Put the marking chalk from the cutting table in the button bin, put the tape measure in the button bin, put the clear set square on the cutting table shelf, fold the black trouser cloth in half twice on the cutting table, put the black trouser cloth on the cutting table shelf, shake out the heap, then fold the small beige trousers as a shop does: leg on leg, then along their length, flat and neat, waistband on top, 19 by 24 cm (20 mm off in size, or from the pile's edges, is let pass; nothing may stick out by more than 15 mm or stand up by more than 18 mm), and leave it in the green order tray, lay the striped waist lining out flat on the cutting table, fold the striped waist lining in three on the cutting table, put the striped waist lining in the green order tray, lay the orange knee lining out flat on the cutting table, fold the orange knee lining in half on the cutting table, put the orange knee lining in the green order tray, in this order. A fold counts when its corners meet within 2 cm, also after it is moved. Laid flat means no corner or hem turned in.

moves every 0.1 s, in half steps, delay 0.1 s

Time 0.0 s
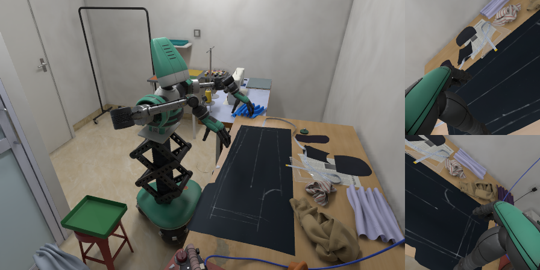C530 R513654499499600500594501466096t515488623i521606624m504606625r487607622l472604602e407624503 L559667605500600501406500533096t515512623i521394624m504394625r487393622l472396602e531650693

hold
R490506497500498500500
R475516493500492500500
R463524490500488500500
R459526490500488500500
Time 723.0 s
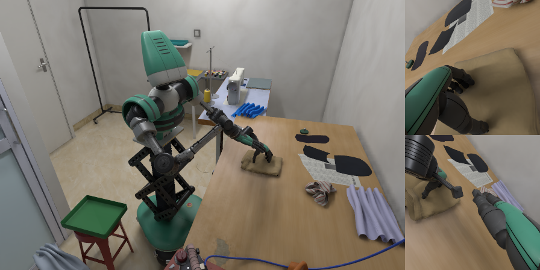C530 R549681512500600500599500516030t555604574i527643597m505653602r482645598l460623585e456671479 L586723556500600500401500489076t515499625i521409626m505408625r488414621l472412609e522686629

R501498510500496500500 L497504510500484502500
R499498508500496500500 L497504508502488500500
hold
hold
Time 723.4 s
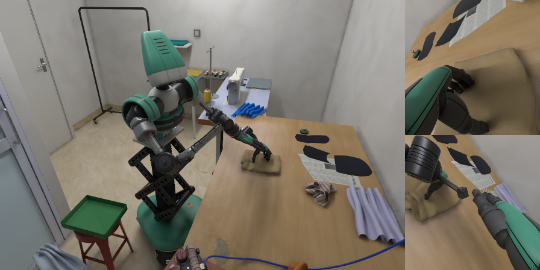C530 R549680514500600500598500519030t555604574i527643597m505653602r482645598l460623585e457671480 L586724558500600500402500478076t514500625i521409626m505408625r488414621l472412609e521687628

hold
hold
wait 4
B495503500
B487508500
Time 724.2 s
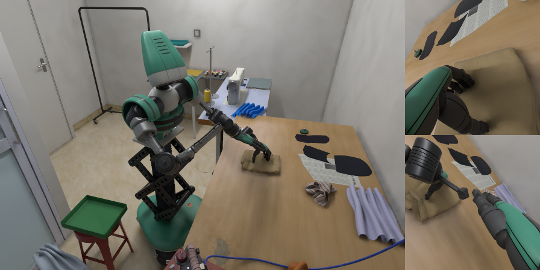C530 R549680514500600500598500519030t555604574i527643597m505653602r482645598l460623585e457671480 L586724558501600500403501478076t515500625i521409626m505408625r488414621l472412609e521687628

R498498504 B478513500
B470518500
B462523500
B457527500
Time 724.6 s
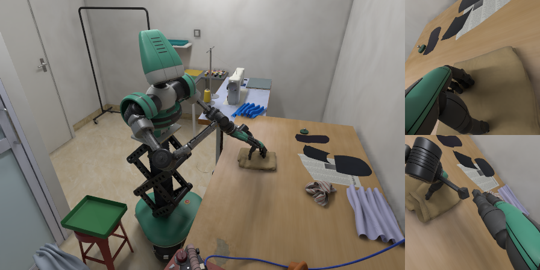C530 R543681524500600500598500519030t555604574i527643597m505653602r482645598l460623585e452671488 L580724568501600500403501478076t516500625i521409626m505408625r488414621l472412609e516687636

B453529500
B451530500
B451530500
B452529500
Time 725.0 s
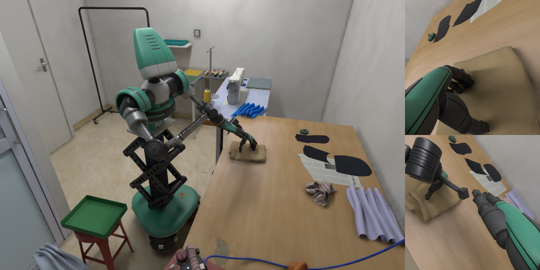C530 R531681545500600500598500519030t555604574i527643597m505653602r482645598l460623585e440671508 L568724589501600500403501478076t516500625i521409626m505408625r488414621l472412609e505687656

B455527500
B460524500
L500504500500500502500 B467521500
B475516500
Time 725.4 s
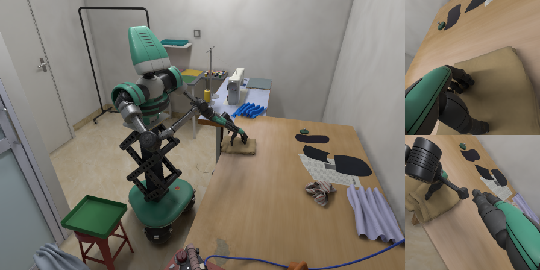C530 R520680564500600500598500519030t555604574i527643597m505653602r482645598l460623585e429671527 L557723608501600500403501478076t516500625i521409626m505408625r488414621l472412609e493687676

B483510500
B492505500
hold
hold
